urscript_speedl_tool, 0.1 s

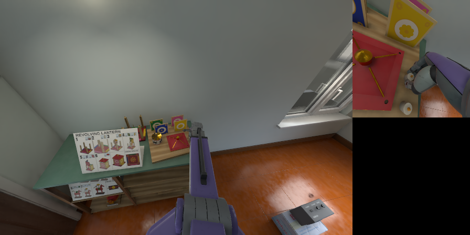R 122 810 682, -8 99 -15, 5 16 99, 15, tips 16 33 121, 21 64 123, 4 63 123, -12 57 120, -27 59 108. Base. Camera 860, 0 65 76, 100 0 0

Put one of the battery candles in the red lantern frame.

speedl(in_tool([0.004, -0.005, -0.046, 0.00, 0.00, 0.00]), a=5)
rq_move(254)
set_thumb([0.000, 0.000, 0.000])
set_index([0.000, 0.000, 0.000])
set_middle([0.000, 0.000, 0.000])
set_ring([0.000, 0.000, 0.000])
set_little([0.000, 0.000, 0.000])
set_base([0.000, 0.000, 0.00])
